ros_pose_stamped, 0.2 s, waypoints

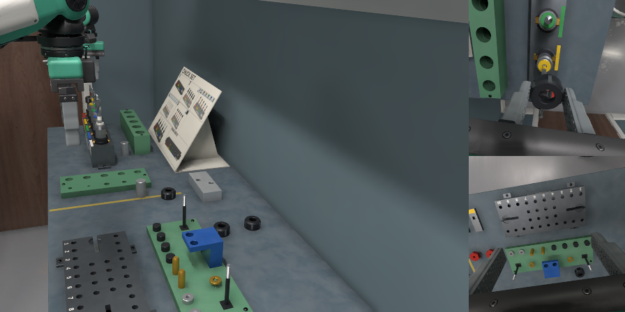R 461 -425 333, 0 0 -100, 0 100 0, 110. L 573 435 243, -1 0 -100, -99 12 1, 41. Base. Camera 435 -1146 568, 39 84 -38, 91 -40 6
right_pose: {position: {x: 0.4611, y: -0.4248, z: 0.3334}, orientation: {x: 0.000, y: 1.000, z: 0.000, w: 0.002}}
right_gripper: {position: 0.1100}
left_pose: {position: {x: 0.5730, y: 0.4346, z: 0.2434}, orientation: {x: 0.665, y: -0.747, z: -0.003, w: 0.003}}
left_gripper: {position: 0.0414}
base: {forward: 0.0000, left: 0.0000, turn_left: 0.000}

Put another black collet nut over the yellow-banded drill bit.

right_pose: {position: {x: 0.4610, y: -0.4246, z: 0.3336}, orientation: {x: 0.000, y: 1.000, z: 0.000, w: 0.002}}
left_pose: {position: {x: 0.5766, y: 0.4320, z: 0.2306}, orientation: {x: 0.691, y: -0.723, z: 0.001, w: 0.001}}
left_gripper: {position: 0.0314}
base: {forward: 0.0000, left: 0.0001, turn_left: 0.000}
